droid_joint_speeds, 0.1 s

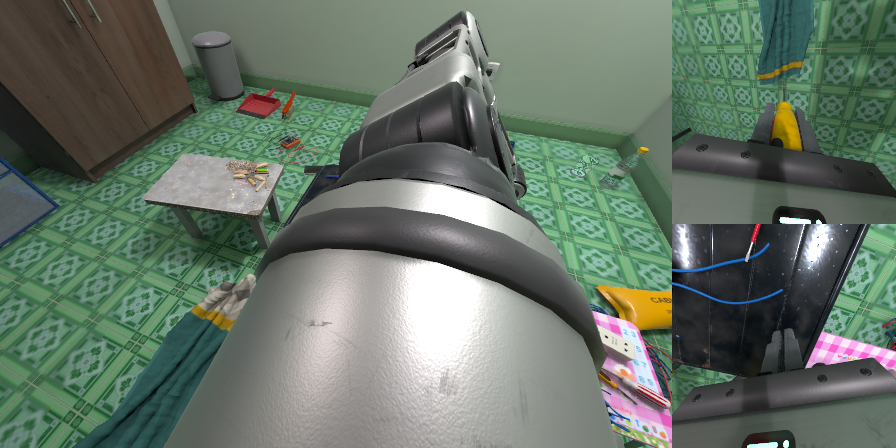R joints -37 90 -93 86 -88 -41 65, -143 -573 330, 2 -7 -100, -89 -45 1, 4. L joints 36 49 -36 127 54 -103 126, 404 218 529, 28 -4 -96, -92 28 -28, 27. Torso joints 21. Base. Head -72 50. Camera 64 -73 889, 20 -61 -77, -95 -31 0

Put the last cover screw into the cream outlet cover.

[0.25, 0.53, 0.20, 1.01, 1.75, -0.20, -1.55, 1.00, 0.00, 0.00, 0.00, 0.00, 0.00, 0.01, 0.00, 1.00, 0.000, 0.000, 0.000, 0.00, 0.00, 0.00]
